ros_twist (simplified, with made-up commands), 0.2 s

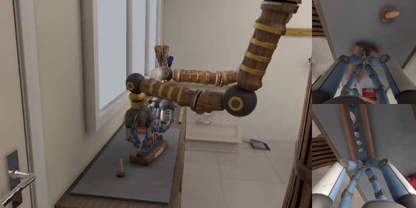R 615 -79 108, -1 19 -98, 57 -81 -16, 19, tips 0 -19 179, 19 0 178, 0 19 179, -20 0 178. L 606 132 108, 0 -20 -98, 40 90 -18, 20, tips 0 19 179, 19 0 179, 0 -20 179, -19 0 179. Base. Camera 67 1138 568, 41 -88 -24, -90 -43 3

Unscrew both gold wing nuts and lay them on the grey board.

right_twist: {linear: {x: 0.002, y: 0.003, z: -0.040}, angular: {x: 0.00, y: 0.01, z: -0.05}}
right_gripper: {position: 0.019}
right_thumb: {thumb_x: 0.000, thumb_y: 0.000, thumb_z: 0.000}
right_index: {index_x: 0.000, index_y: 0.000, index_z: 0.000}
right_middle: {middle_x: 0.000, middle_y: 0.000, middle_z: 0.000}
right_ring: {ring_x: 0.000, ring_y: 0.000, ring_z: 0.000}
left_twist: {linear: {x: -0.002, y: 0.003, z: -0.042}, angular: {x: 0.04, y: -0.03, z: -0.07}}
left_gripper: {position: 0.020}
left_thumb: {thumb_x: 0.000, thumb_y: 0.000, thumb_z: 0.000}
left_index: {index_x: 0.000, index_y: 0.000, index_z: 0.000}
left_middle: {middle_x: 0.000, middle_y: 0.000, middle_z: 0.000}
left_ring: {ring_x: 0.000, ring_y: 0.000, ring_z: 0.000}
cmd_vel: {linear: {x: 0.000, y: 0.000}, angular: {z: 0.00}}
